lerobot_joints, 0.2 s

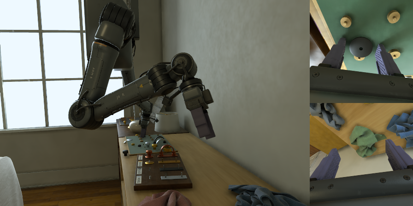R joints -24 5 30 139 0 -99 0, 284 -480 299, 21 -39 -90, 42 86 -27, 94. L joints 6 22 62 51 22 -76 82, 151 725 25, -19 3 -98, -20 -98 1, 62. Torso joints 575. Base. Camera 87 -1114 448, 9 99 -9, 100 -9 -3
{"right_j1.pos": -24.0, "right_j2.pos": 4.9, "right_j3.pos": 30.1, "right_j4.pos": 138.9, "right_j5.pos": -0.5, "right_j6.pos": -98.9, "right_j7.pos": 0.2, "right_grip.pos": 100, "left_j1.pos": 5.6, "left_j2.pos": 22.4, "left_j3.pos": 62.4, "left_j4.pos": 51.1, "left_j5.pos": 22.3, "left_j6.pos": -75.5, "left_j7.pos": 82.1, "left_grip.pos": 66, "t1.pos": 574.5, "forward.pos": 0.0, "left.pos": 0.0, "turn_left.pos": 0.0}

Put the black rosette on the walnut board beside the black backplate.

{"right_j1.pos": -24.0, "right_j2.pos": 4.9, "right_j3.pos": 30.1, "right_j4.pos": 138.9, "right_j5.pos": -0.5, "right_j6.pos": -98.9, "right_j7.pos": 0.2, "right_grip.pos": 100, "left_j1.pos": 5.5, "left_j2.pos": 22.4, "left_j3.pos": 62.4, "left_j4.pos": 51.3, "left_j5.pos": 22.3, "left_j6.pos": -75.5, "left_j7.pos": 82.1, "left_grip.pos": 24, "t1.pos": 574.5, "forward.pos": -0.1, "left.pos": 0.0, "turn_left.pos": 0.0}
